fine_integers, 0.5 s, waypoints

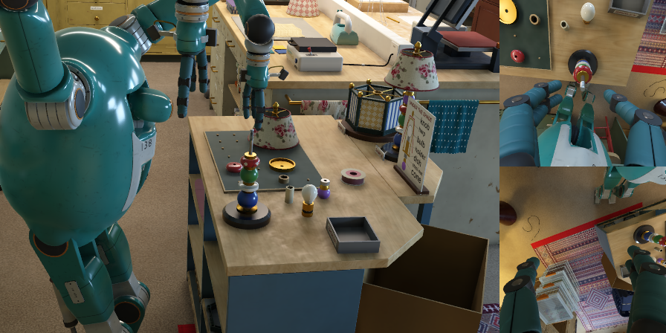R 307 -315 1248, 0 0 -100, 0 100 0, 126, tips 0 -75 146, 12 74 147, -12 74 147. L 395 109 1057, 0 0 -100, 34 -94 0, 62, tips 0 40 146, 12 -39 147, -12 -39 147. Base. Camera 531 -1464 1651, -8 90 -42, 99 12 6
30736,-31524,124833,1,31381,-26,12610,0,-7489,14559,1151,7363,14674,-1152,7363,14674,39484,10924,105667,-30910,-5397,-80,6187,0,4026,14591,1151,-3885,14709,-1151,-3857,14667,0,0,0

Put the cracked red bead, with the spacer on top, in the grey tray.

30778,-31490,124830,-1,31379,-25,12610,0,-7487,14560,1151,7361,14675,-1152,7361,14675,39078,10899,95092,-31037,-4485,-11,6198,0,4048,14591,1151,-3920,14712,-1152,-3810,14667,-3,-6,0
